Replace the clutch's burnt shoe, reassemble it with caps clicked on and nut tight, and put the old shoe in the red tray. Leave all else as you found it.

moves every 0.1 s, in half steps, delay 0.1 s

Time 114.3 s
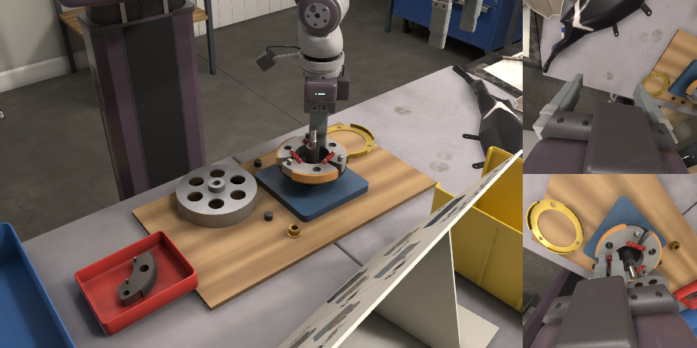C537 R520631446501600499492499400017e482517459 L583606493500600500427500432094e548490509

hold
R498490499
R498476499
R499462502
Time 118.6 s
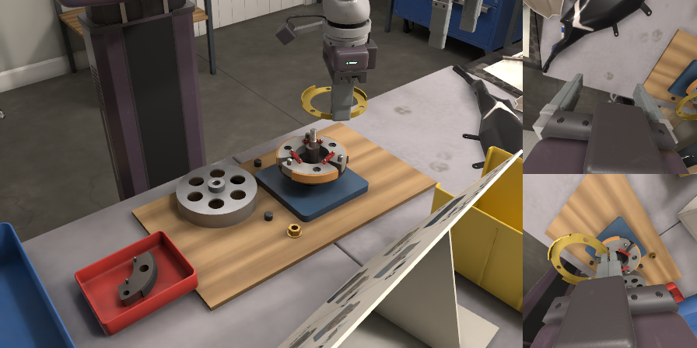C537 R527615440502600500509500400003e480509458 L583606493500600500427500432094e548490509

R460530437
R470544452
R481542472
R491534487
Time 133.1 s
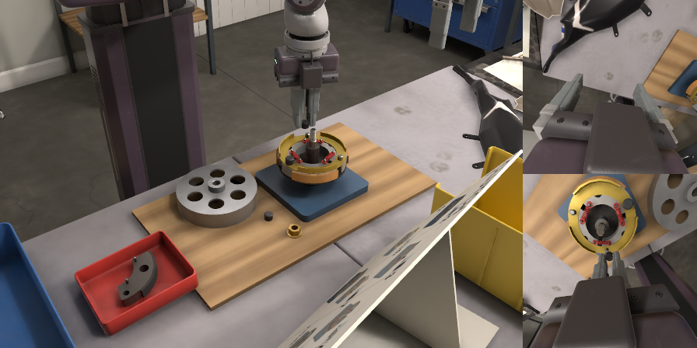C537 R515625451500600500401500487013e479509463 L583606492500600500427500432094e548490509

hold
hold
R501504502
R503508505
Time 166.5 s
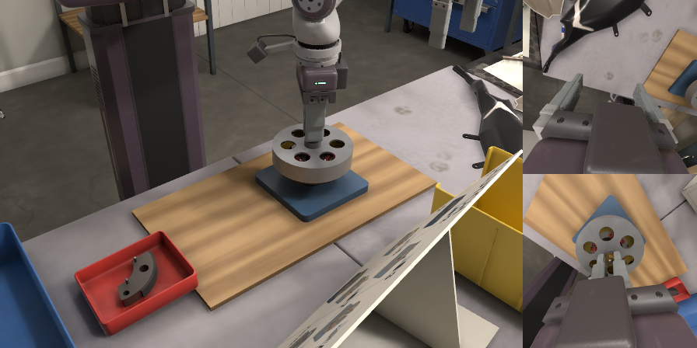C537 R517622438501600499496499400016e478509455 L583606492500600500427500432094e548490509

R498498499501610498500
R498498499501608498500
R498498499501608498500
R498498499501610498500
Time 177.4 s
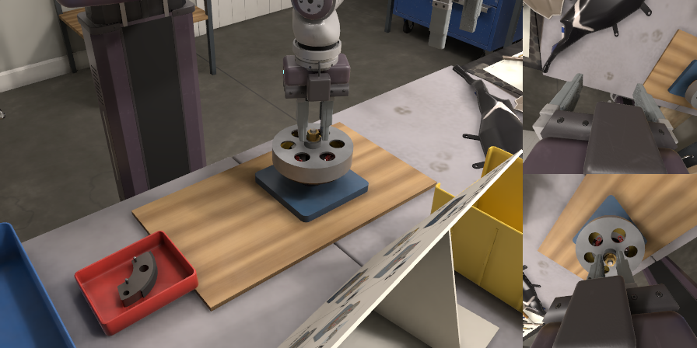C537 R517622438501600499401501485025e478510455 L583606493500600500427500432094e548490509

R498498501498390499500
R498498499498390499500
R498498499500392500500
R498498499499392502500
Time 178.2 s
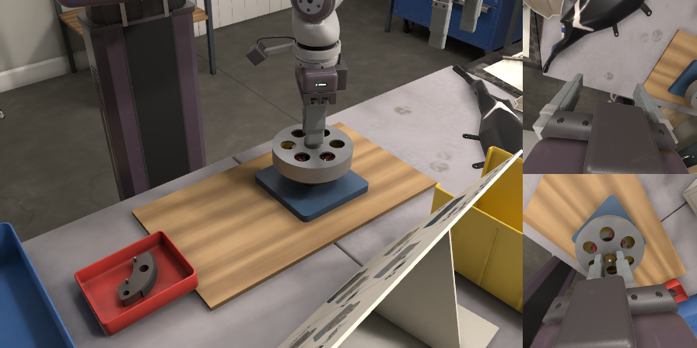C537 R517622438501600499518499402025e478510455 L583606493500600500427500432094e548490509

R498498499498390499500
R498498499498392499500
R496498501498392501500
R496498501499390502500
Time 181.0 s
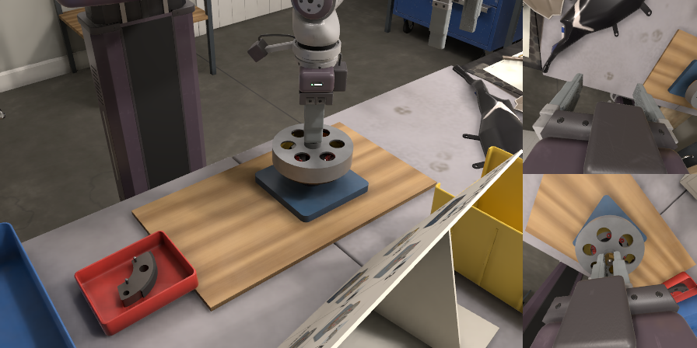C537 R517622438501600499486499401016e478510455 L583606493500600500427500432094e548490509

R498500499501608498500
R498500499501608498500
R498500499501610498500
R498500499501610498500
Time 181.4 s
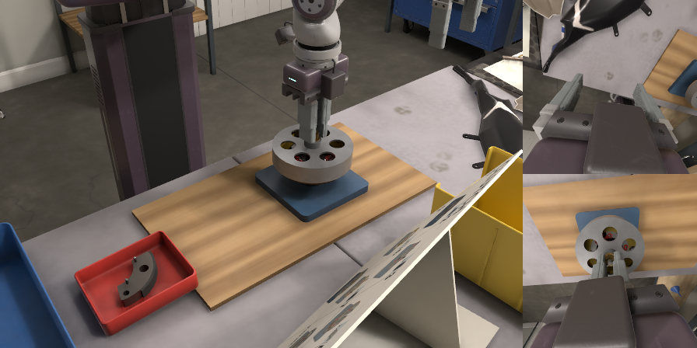C537 R517622438501600499419500442016e478510455 L583606493500600500427500432094e548490509

R498500499501608498500
R498500499501608496500
R498500499501610496500
R498500499501610498500
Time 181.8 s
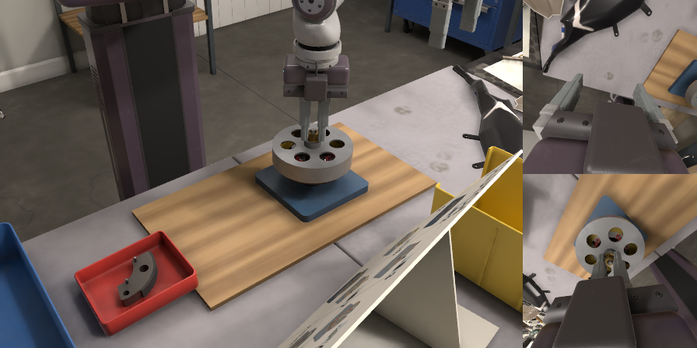C537 R517622438501600499402501518016e478510455 L583606493500600500427500432094e548490509

R498500499501610498500
R498500499501610498500
R496500499501610498500
R496500501501610498500
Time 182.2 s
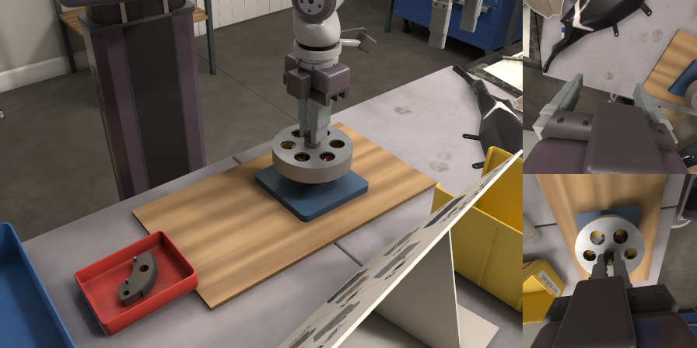C537 R517623438501600499445501584016e478510455 L583606493500600500427500432094e548490509

R496500501501606498500
R496500501501586498500
R496500501500562500500
R496500501500534500500
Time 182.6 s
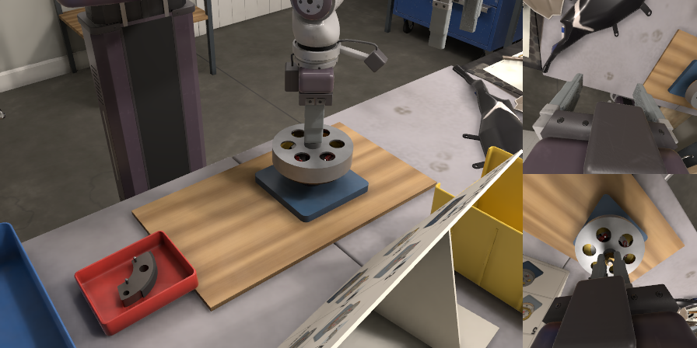C537 R517623438501600499511500599016e478510455 L583606493500600500427500432094e548490509

hold
hold
R496500501500500500510
R496500501500500500509
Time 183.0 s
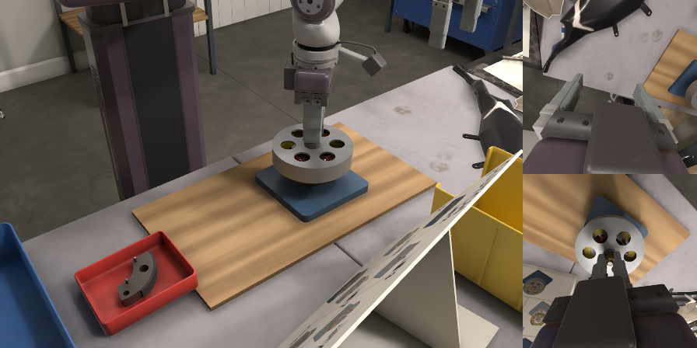C537 R517623438501600499521500598016e478510455 L583606493500600500427500432094e548490509

hold
hold
R500496500500496500500
R500496500500478500500
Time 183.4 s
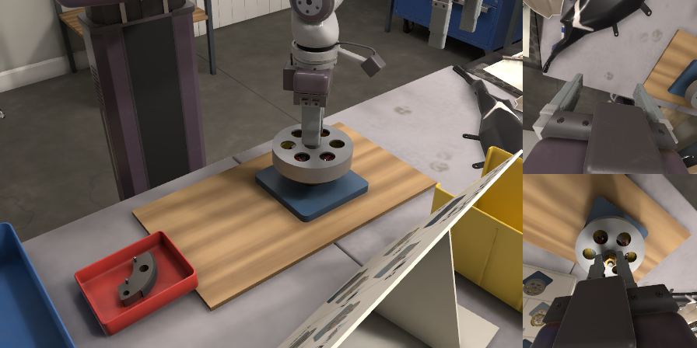C537 R517623438501600499521500598025e478510455 L583606492500600500427500432094e548490509

R498498499500454500500
R498498501500424500500
R498498501500402500500
R498498501498392499500
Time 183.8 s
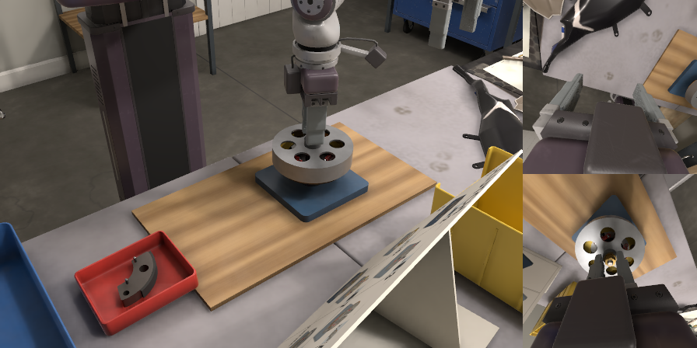C537 R517623438501600500479501598025e478510455 L583606492500600500427500432094e548490509

R498498499498390499500
R498498499500390500500
R498498499500392500500
R498500501500392500500
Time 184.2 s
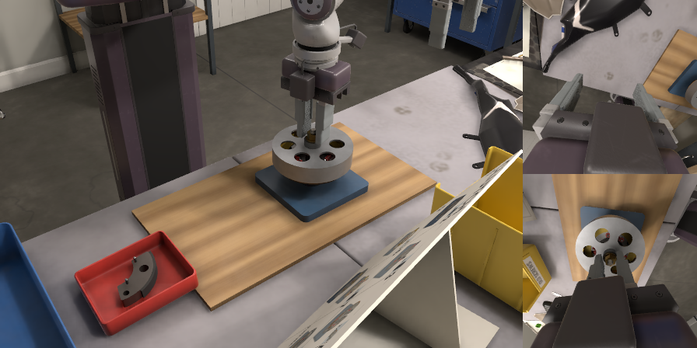C537 R517623438501600499415501553025e478510455 L583606493500600500427500432094e548490509

R498498501499390502500
R496498501499390502500
R498498501498390499500
R498498501500390500500
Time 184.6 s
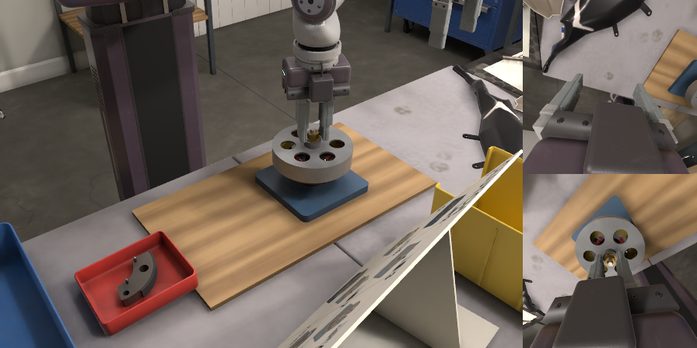C537 R517623438501600499403501476025e478510455 L583606493500600500427500432094e548490509

R498498499500390500500
R498498499500392500500
R496500501498392499500
R498498501498390499500
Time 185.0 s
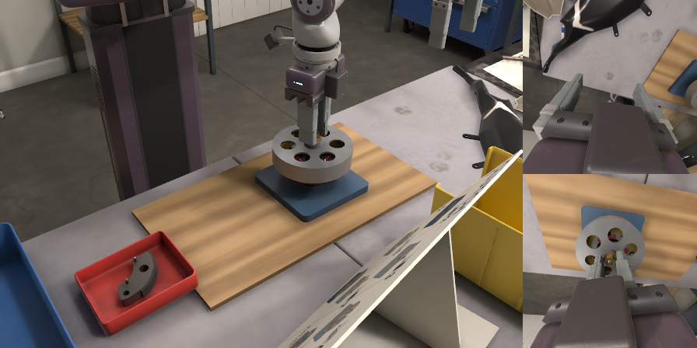C537 R517623438501600500450501413025e478510455 L583606492500600500427500432094e548490509

R498498501498390501500
R498498499499390502500
R498498499500390500500
R498498499500392500500
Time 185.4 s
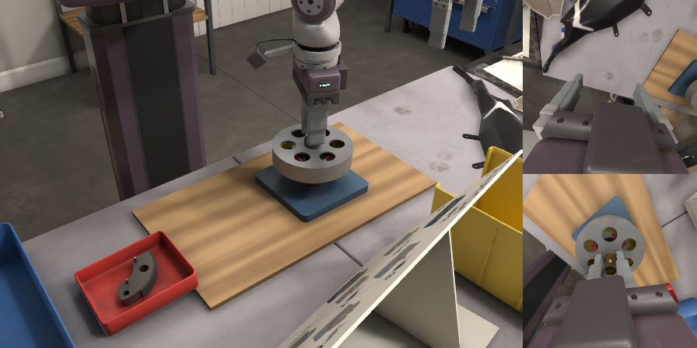C537 R517623438501600500528499404025e478510455 L583606493500600500427500432094e548490509

R496498501498392499500
R498498501498390499500
R498498501498390499500
R498498501498390499500
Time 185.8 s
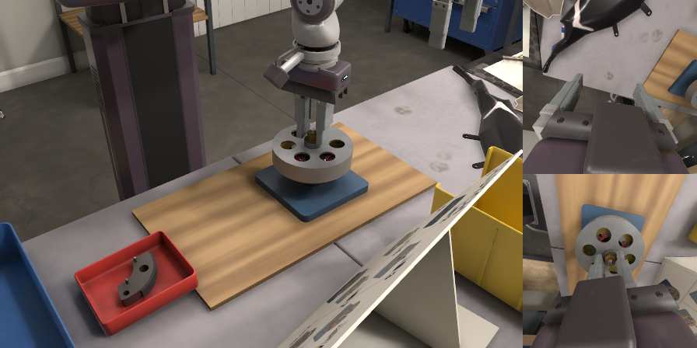C537 R517623438501600500589499454025e478510455 L583606493500600500427500432094e548490509

R498498501500394500500
R498498499499414502500
R498498499498438499500
R498498501500466500500
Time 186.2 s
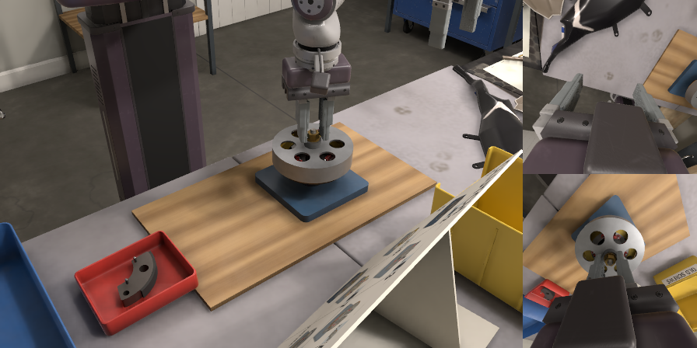C537 R517623438501600499598499521025e478510455 L583606492500600500427500432094e548490509

R496498501500488500500
hold
R498500499500502500475
hold
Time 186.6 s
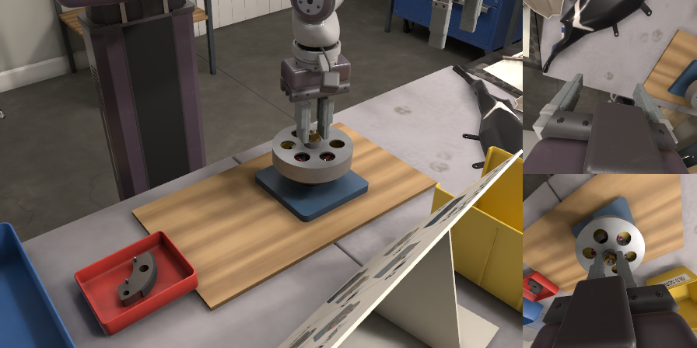C537 R517623438501600499595499531025e478510455 L583606493500600500427500432094e548490509

hold
hold
R498498501500504500500
R498498501500522500500
R498498501501544498500
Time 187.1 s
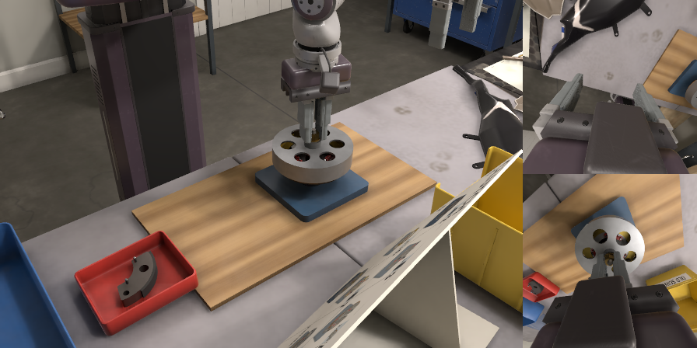C537 R517623438501600500595499530016e478510455 L583606493500600500427500432094e548490509

R498500501501572498500
R498500501500594500500
R498500501500604500500
R498500501501606498500
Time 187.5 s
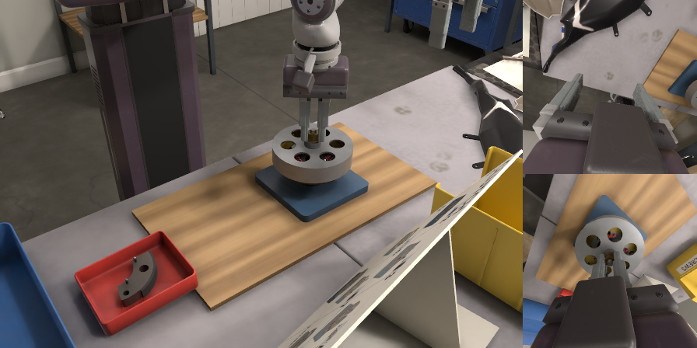C537 R517623438501600499598499481016e478510455 L583606493500600500427500432094e548490509

R498500501501606498500
R498500501501606498500
R498500501502606499500
R498500501502606499500
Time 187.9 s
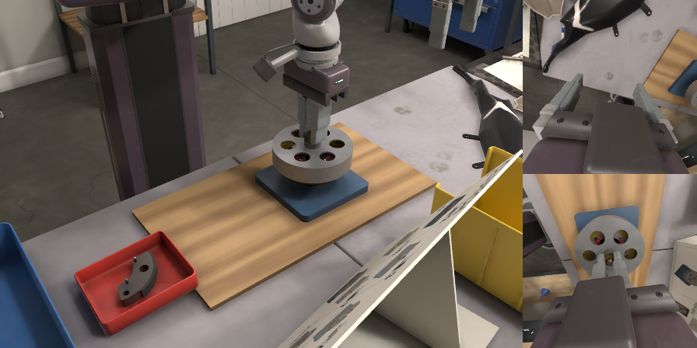C537 R517623438501600499556499417016e478510455 L583606493500600500427500432094e548490509

R498500501501608498500
R498500501501608498500
R498500501501606498500
R498500499501606498500
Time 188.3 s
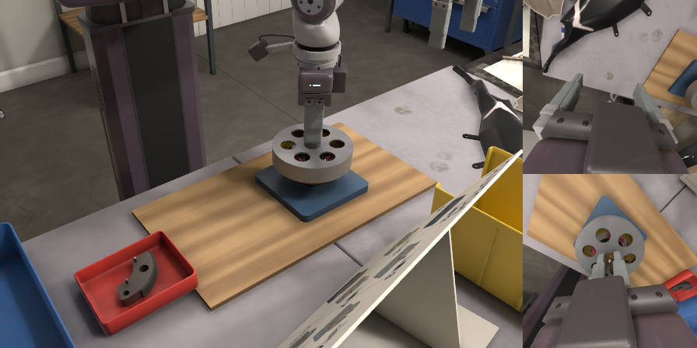C537 R517623438501600499481499402016e478510455 L583606493500600500427500432094e548490509

R498500499502606499500
R498500499502606499500
R498500499501606498500
R498500499501606498500
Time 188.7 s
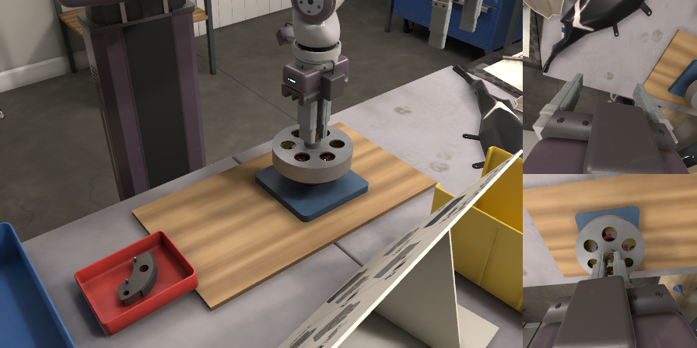C537 R517623438501600499418500443016e478510455 L583606493500600500427500432094e548490509

R498500499501608498500
R498500499501606498500
R498500499501606498500
R498500499501604498500
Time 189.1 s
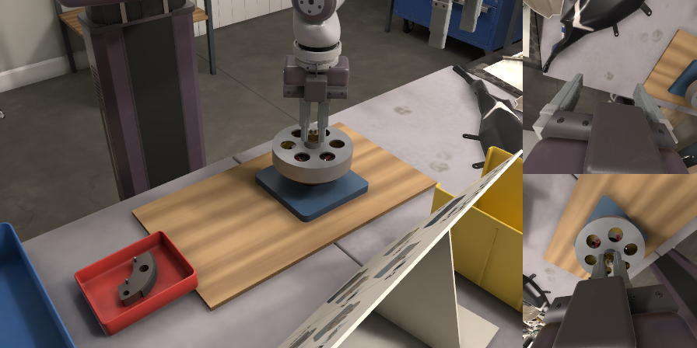C537 R517623438501600499402501518016e478510455 L583606493500600500427500432094e548490509

R498500501501586498500
R498500501501564498500
R498500501500538500500
hold
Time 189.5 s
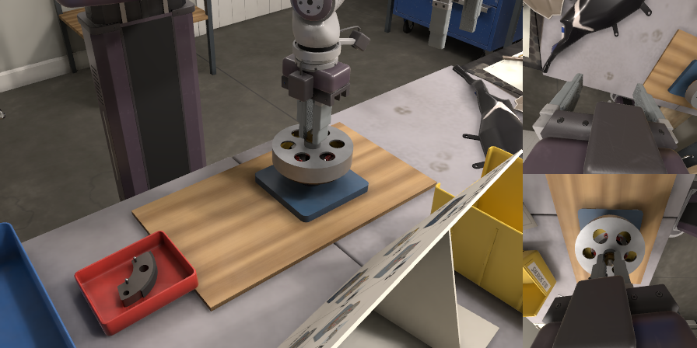C537 R517623438501600500429501571018e478510455 L583606492500600500427500432094e548490509

hold
hold
R498500501501502498516
hold
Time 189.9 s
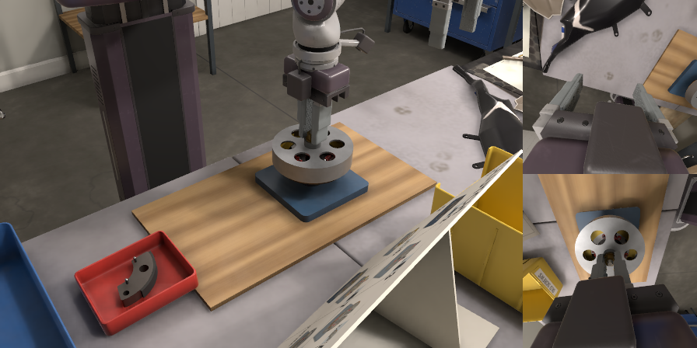C537 R517623438501600500434501575018e478510455 L583606492500600500427500432094e548490509

hold
hold
R498488499
R498476499
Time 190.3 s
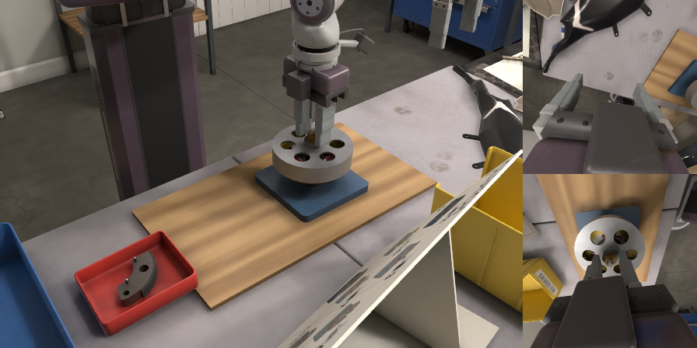C537 R517623438501600500434501575034e478510455 L583606493500600500427500432094e548490509

R493458502500492500500
R484442506500480500500
R472432511498456499540
R455430519498428501540
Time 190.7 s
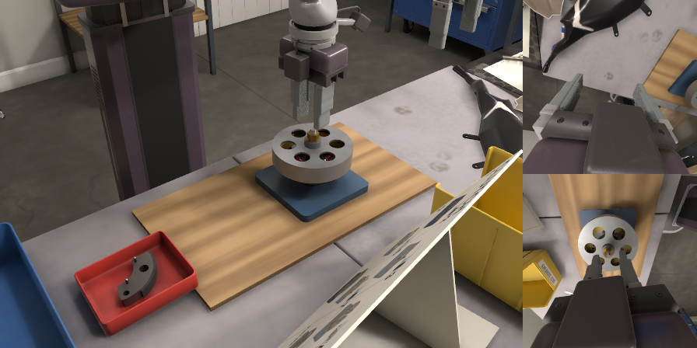C537 R515613438502600500427502568035e475504456 L583606492500600500427500432094e548490509

R445432524499408502540
R440436527499402502520
R441438525499404502500
R443440523501410504500
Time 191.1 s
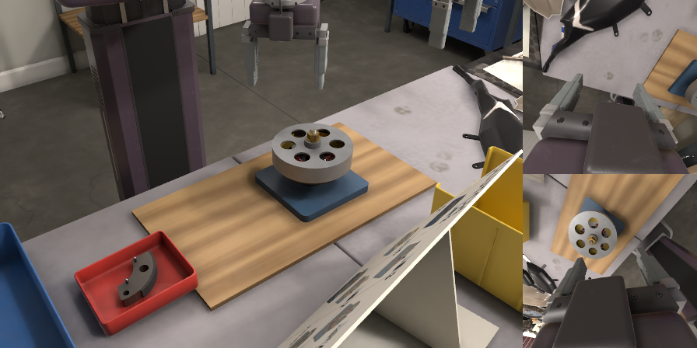C537 R504600443503600499401503510094e466489460 L583606493500600500427500432094e548490509

R455446519501428504500
R471456513499454502500
R486472506500478500500
R493486502501492502500
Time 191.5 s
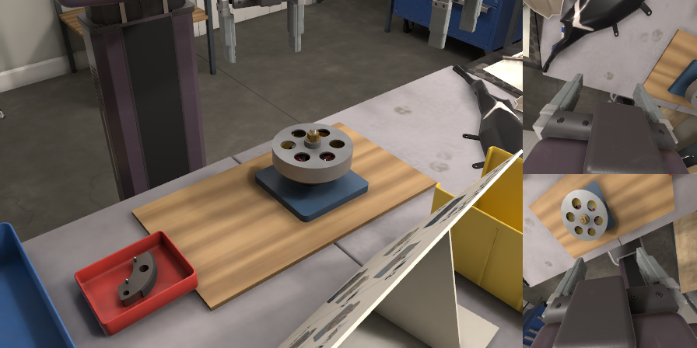C537 R497589447502600499406502466094e457478465 L583606493500600500427500432094e548490509

R496496501501498502500
hold
hold
hold
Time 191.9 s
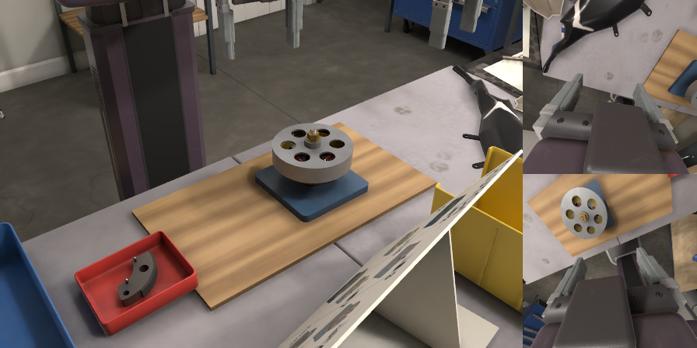C537 R496589447501600500407501464094e456478465 L583606492500600500427500432094e548490509

hold
hold
hold
hold
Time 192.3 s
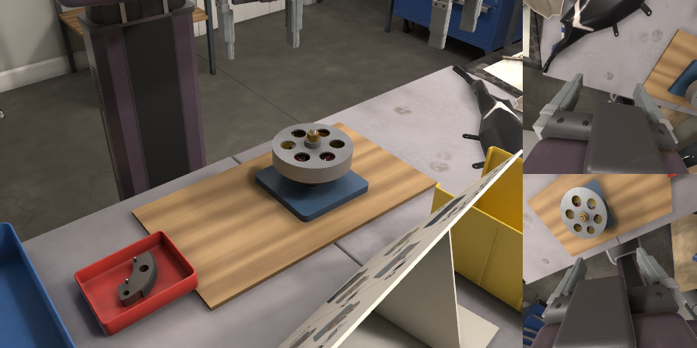C537 R496589447501600500407501464094e456478465 L583606493500600500427500432094e548490509

hold
hold
hold
hold
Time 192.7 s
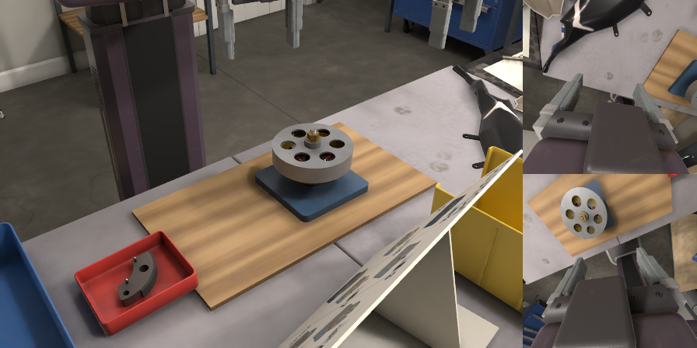C537 R496589447501600500407501464094e456478465 L583606493500600500427500432094e548490509

done
